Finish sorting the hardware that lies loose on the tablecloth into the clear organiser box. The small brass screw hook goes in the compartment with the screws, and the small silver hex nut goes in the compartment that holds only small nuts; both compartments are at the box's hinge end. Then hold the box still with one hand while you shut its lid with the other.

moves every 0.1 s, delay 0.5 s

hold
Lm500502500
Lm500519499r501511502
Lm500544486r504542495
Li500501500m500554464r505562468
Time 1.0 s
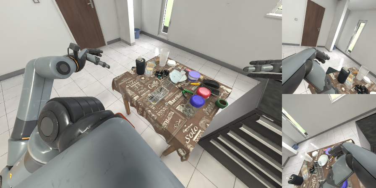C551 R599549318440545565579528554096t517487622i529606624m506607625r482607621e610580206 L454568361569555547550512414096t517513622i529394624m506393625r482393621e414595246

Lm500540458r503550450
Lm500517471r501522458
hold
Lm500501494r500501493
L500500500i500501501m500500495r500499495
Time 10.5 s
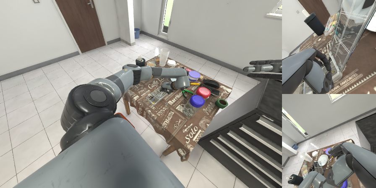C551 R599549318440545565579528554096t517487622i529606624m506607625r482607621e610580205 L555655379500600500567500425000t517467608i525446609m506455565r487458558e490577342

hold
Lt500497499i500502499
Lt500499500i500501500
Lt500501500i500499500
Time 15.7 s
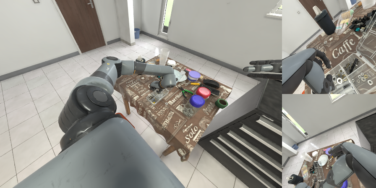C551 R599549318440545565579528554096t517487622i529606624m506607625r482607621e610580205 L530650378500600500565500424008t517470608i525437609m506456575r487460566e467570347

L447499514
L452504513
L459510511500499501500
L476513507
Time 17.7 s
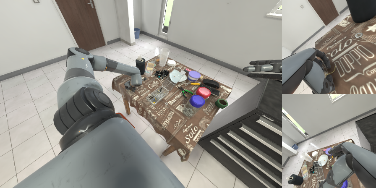C551 R599549318440545565579528554096t517487622i529606624m506607625r482607621e610580205 L480662391500600500569500428008t517471608i525437609m506456575r487460567e437557340

Lt500496500i500505500
hold
Lt500497500i500505500
Li500504501
Lt500498501i500504501
Lt500497500i500505500
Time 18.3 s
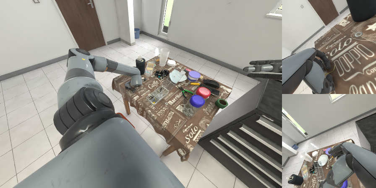C551 R599549318440545565579528554096t517487622i529606624m506607625r482607621e610580206 L480663391500600500569500428007t517470607i525437609m506456575r487460567e437558341

Lt500496500i500505500
Lt500496500
Lt500496500
Lt500501500i500501499
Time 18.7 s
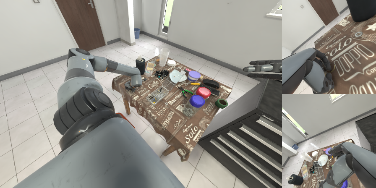C551 R599549318440545565579528554096t517487622i529606624m506607625r482607621e610580206 L480663391500600500569500428000t517466607i525444609m506456575r487460567e437558341

Lt501498499i500503498m500500498r500500498
Li500504497m500500497r500500497
Li500504498m500500497r500500497
Lm500500497r500500497
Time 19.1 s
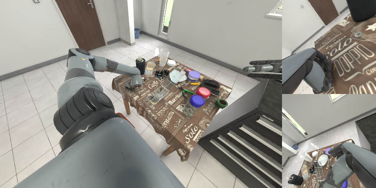C551 R599549318440545565579528554096t517487622i529606624m506607625r482607621e610580206 L480663391500600500569500428000t517462607i524449609m506456575r487460567e437558341

Lm500500497r500500497
Lm500500497r500500497
hold
L500498500m500500497r500499498
L500495500
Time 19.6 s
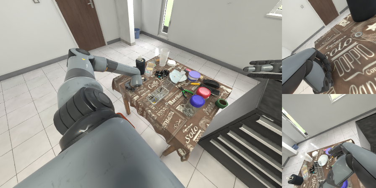C551 R599549318440545565579528554096t517487622i529606624m506607625r482607621e610580206 L480663391500600500569500428000t517462607i524449609m506456572r487460564e437558341

L500490500t501496498m500500497r500499498
L500485500
L500480500
L500478500
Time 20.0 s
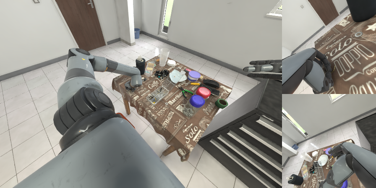C551 R599549318440545566579528554096t517487622i529606624m506607625r482607621e610580206 L480663391500600500569500428000t517462607i524449609m506456568r487460560e437558341

L500482500
L500488500
L500494500
hold
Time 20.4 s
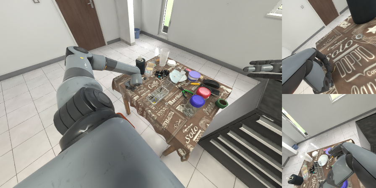C551 R599549318440545565579528554096t517487622i529606624m506607625r482607621e610580205 L480660391500600500569500428000t518462608i524450609m506456565r487459558e436555340

hold
L506499500
L514499499
L527499498
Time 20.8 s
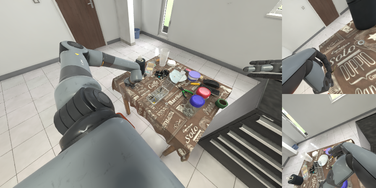C551 R599549318440545565579528554096t517487622i529606624m506607625r482607621e610580206 L480652391500600500569500428000t518462608i524450609m506456565r487458558e434550339

L538499497
L547499497500499500500
L551499496
L552499496500499500500
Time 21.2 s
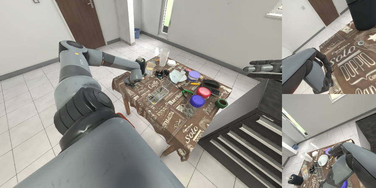C551 R599549318440545565579528554096t517487622i529606624m506607625r482607621e610580206 L481651391500600500569500428000t518462608i524450609m506456565r487458558e435550339

L552498495500499500500
L552498495500499500500
L553499496
L553499496500499500500
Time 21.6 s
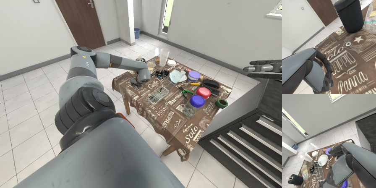C551 R599549318440545566579528554096t517487622i529606624m506607625r482607621e610580205 L496651390500600500570500428000t518462608i524450609m506456565r487458558e442558343

L551499495
L546504496
L538510497
L522514498
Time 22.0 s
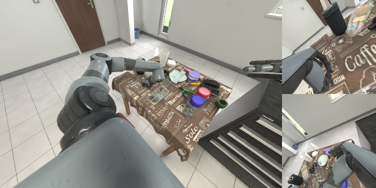C551 R599549318440546566580528554096t517487622i529606624m506607625r482607621e610580205 L518650388500600500571500429000t518462608i524450609m506456565r487458558e458567346

L508514499
L500508500
hold
hold
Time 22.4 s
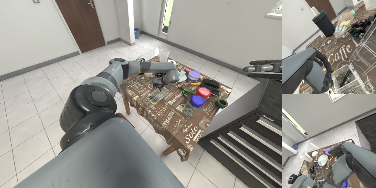C551 R599549318440546565579528554096t517487622i529606624m506607625r482607621e610580205 L538650386500600500571500430000t518462608i524450609m506456565r487458558e478572346

hold
L500500500t500497499i500503499
Lt500499500i500501500
Lt500501500i500499500
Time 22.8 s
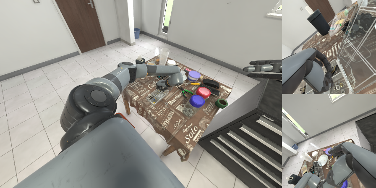C551 R599549318440545565579528554096t517487622i529606624m506607625r482607621e610580205 L546656385500600500571500430000t518462608i524450609m506456565r487458558e484575344

Lt500503500i500495500m500500502r500500502
Lt500509500i501489500m500500506r500501505
Lt500507500i501490500m500501507r500501506
Lm500500506r500501505
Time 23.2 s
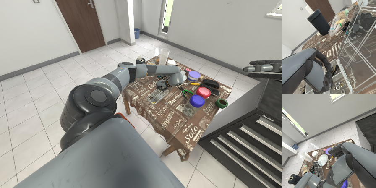C551 R599549318440545565579528554096t517487622i529606624m506607625r482607621e610580206 L546656386500600500571500430000t517462608i524450609m506456565r487458558e484575344

Lm500500504r500500504
hold
Lt500502500
Lm500500501
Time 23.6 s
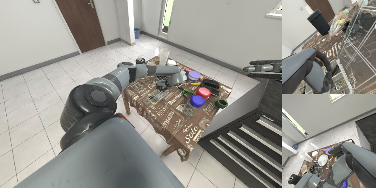C551 R599549318440545565579528554096t517487622i529606624m506607625r482607621e610580206 L546656386500600500571500430000t517466608i525444609m506456567r487459560e484575344

hold
Lt500501501
hold
hold
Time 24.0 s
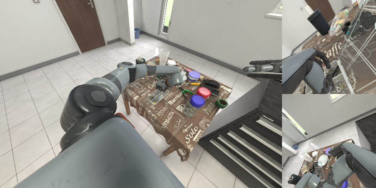C551 R599549318440545565579528554096t517487622i529606624m506607625r482607621e610580205 L546656386500600500571500430006t517469607i525438609m506457574r487460566e484575344

hold
hold
hold
hold
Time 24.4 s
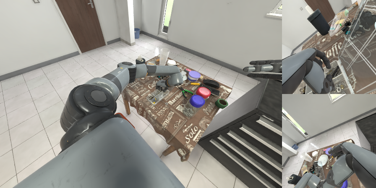C551 R599549318440545565579528554096t517487622i529606624m506607625r482607621e610580205 L546656386500600500571500430007t517470607i525438609m506457575r487459566e484575344

hold
hold
hold
hold
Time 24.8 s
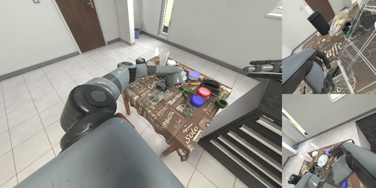C551 R599549318440545565579528554096t517487622i529606624m506607625r482607621e610580205 L546656386500600500571500430006t517470608i525438609m506457575r487459566e484575344

hold
hold
hold
Lt500500501
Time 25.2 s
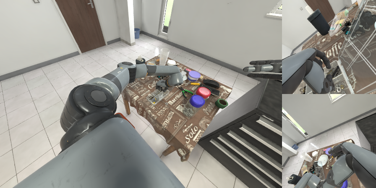C551 R599549318440545565579528554096t517487622i529606624m506607625r482607621e610580205 L546656386500600500571500430006t517470608i525438609m506457575r487459566e484575344

hold
hold
hold
hold
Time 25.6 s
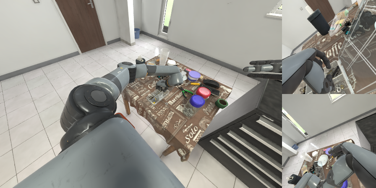C551 R599549318440545565579528554096t517487622i529606624m506607625r482607621e610580205 L546656386500600500571500430006t517470608i525438609m506457575r487459566e484575344

Lt499501500
hold
hold
Lt500501500
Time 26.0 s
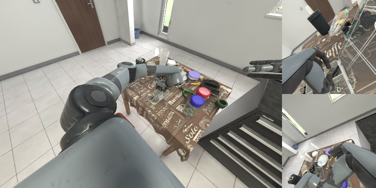C551 R599549318440545565579528554096t517487622i529606624m506607625r482607621e610580206 L546656386500600500571500430006t517470608i525438609m506457575r487459566e484575344

hold
hold
Lt500501500
hold
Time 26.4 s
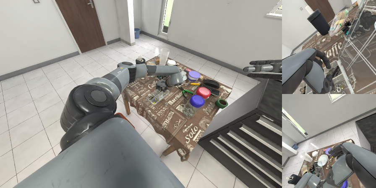C551 R599549318440545565579528554096t517487622i529606624m506607625r482607621e610580206 L546656386500600500571500430006t517470608i525438609m506457575r487459566e484575344

hold
hold
hold
hold
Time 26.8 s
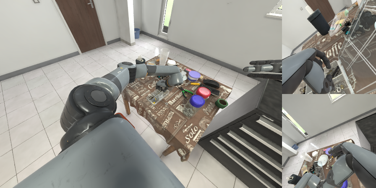C551 R599549318440545565579528554096t517487622i529606624m506607625r482607621e610580205 L546656386500600500571500430006t517470608i525438609m506457575r487459566e484575344

hold
hold
hold
hold
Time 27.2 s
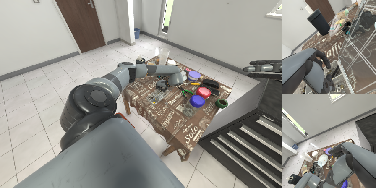C551 R599549318440545565579528554096t517487622i529606624m506607625r482607621e610580205 L546656386500600500571500430006t517470607i525438609m506457575r487459566e484575344

hold
hold
hold
hold
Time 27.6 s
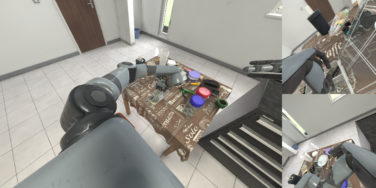C551 R599549318440545565579528554096t517487622i529606624m506607625r482607621e610580205 L546656386500600500571500430006t517470607i525438609m506457575r487459566e484575344

hold
Lt501500500
hold
hold
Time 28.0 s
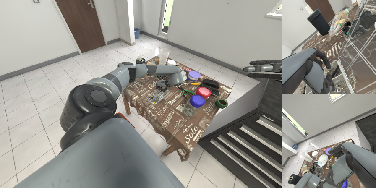C551 R599549318440545565579528554096t517487622i529606624m506607625r482607621e610580205 L546656386500600500571500430006t517470607i525438609m506457575r487459566e484575344

hold
hold
hold
Lt499500501
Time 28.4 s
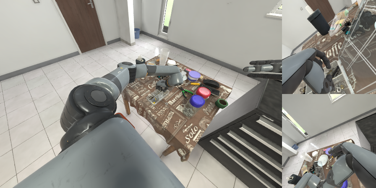C551 R599549318440545565579528554096t517487622i529606624m506607625r482607621e610580205 L546656386500600500571500430006t517470607i525438609m506457575r487459566e484575344

hold
hold
hold
Lt500501500
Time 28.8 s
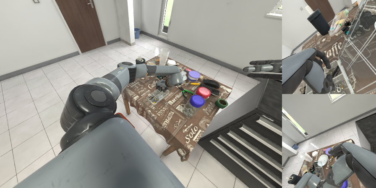C551 R599549318440545565579528554096t517487622i529606624m506607625r482607621e610580205 L546656386500600500571500430006t518470607i525438609m506457575r487459566e484575344

hold
hold
hold
Rm500499500
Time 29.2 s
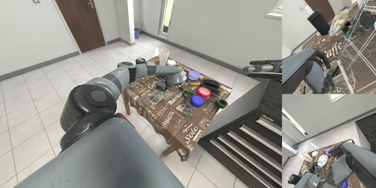C551 R599549318440545565579528554096t517487622i529606624m506607625r482607621e610580206 L546656386500600500571500430006t517469608i525438609m506457575r487459566e484575344

Rm500488501r501494501
Rm500457489r503467498
Ri500499500m500443465r505439475
Rm500458456r504447454
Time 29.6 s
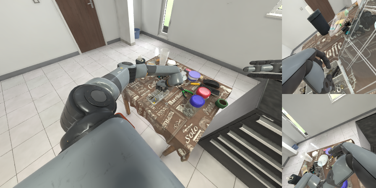C551 R599549318440545565579528554096t517487622i529606624m506607625r482607621e610580205 L546656386500600500571500430006t517470608i525438609m506457575r487459566e484575344

Rm500482468r501473452
Rr500494472 Lt499501500
Rm500498493
Rr500500496
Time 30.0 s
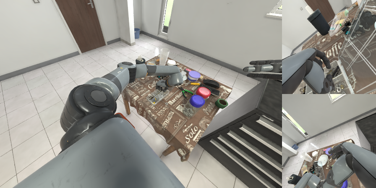C551 R599549318440545565579528554096t517487622i529606624m506598625r483602622e610580206 L546656386500600500571500430006t517470608i525438609m506457575r487459566e484575344

Rm500500497r500500498
R499500500t500503501i499492502 L500499500
R496504500t500508502i499487502 L501493500
R490511500499501499500t500512502i499485501 L502486500500501500500
